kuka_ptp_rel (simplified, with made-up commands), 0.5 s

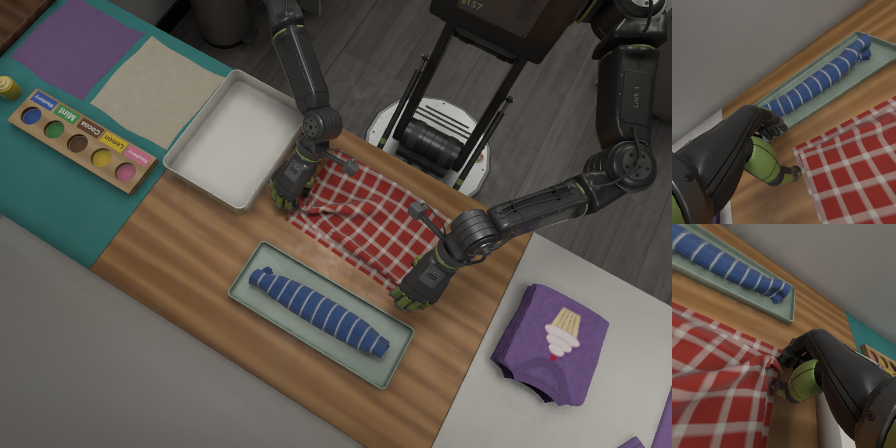R joints 84 37 -105 88 -134 58 -95, 600 -193 828, 2 5 -100, 97 -25 0, 28, tips 15 26 124, 21 68 125, 4 68 125, -12 69 122, -28 71 109. L joints 81 25 -83 66 66 -60 44, 654 113 900, -10 -14 -99, -99 7 9, 61, tips 15 -9 124, 21 -85 125, 4 -84 125, -12 -85 122, -27 -87 109. Torso joints 393. Base. Camera 875 40 1820, -26 -12 -96, -50 86 3

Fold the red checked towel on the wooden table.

R: PTP_REL {A1 0.05, A2 -0.84, A3 0.18, A4 -0.49, A5 0.21, A6 0.38, A7 0.09}
R: GRIP(16.9)
R: SET_thumb({thumb_x -0.6, thumb_y 6.2, thumb_z -0.4})
R: SET_index({index_x 0.0, index_y -5.7, index_z -0.4})
R: SET_middle({middle_x 0.0, middle_y -5.0, middle_z -0.4})
R: SET_ring({ring_x 0.0, ring_y -4.9, ring_z 0.0})
R: SET_little({little_x -0.1, little_y -4.8, little_z 0.0})
L: GRIP(60.7)
